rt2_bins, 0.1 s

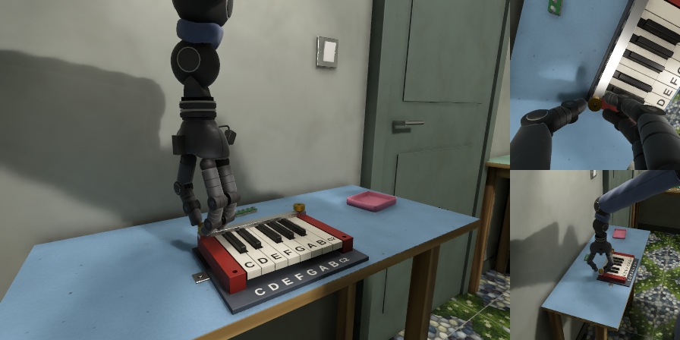R 546 -694 870, 0 -1 -100, -49 87 -1, 27, tips 0 -26 177, 15 24 178, -15 24 178. Base. Camera 608 -241 1047, -33 -92 -20, -94 34 -1

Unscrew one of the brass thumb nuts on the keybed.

0 127 128 128 129 127 90 210 128 128 128 128 128 128 128 128 128 128 128 128
